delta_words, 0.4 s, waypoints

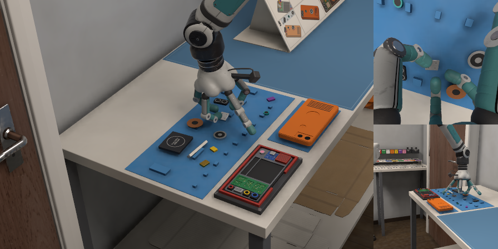R 40 846 1277, 18 98 13, -95 20 -23, 28, tips 0 -22 133, 110 -35 132, 13 18 132, -13 18 132, -109 -35 133. Base. Camera 874, -4 57 82, 100 6 0

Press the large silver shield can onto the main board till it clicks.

R left 2 down 6 away 11 tipaway 1 ccw 6 open 1t500500500i504499496m500500500r500500500l496499496
